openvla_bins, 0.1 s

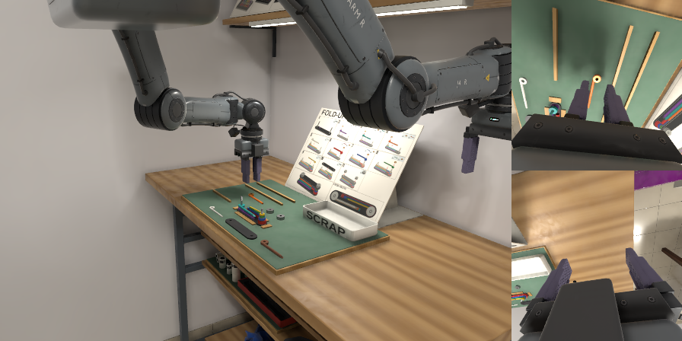R 465 5 814, 0 96 28, 51 24 -83, 94. L -14 23 1290, -1 96 27, 86 -13 50, 27. Base. Camera 452, 0 -96 -28

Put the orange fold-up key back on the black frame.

128 128 128 128 128 128 255 128 131 129 128 128 128 74 128 128 128
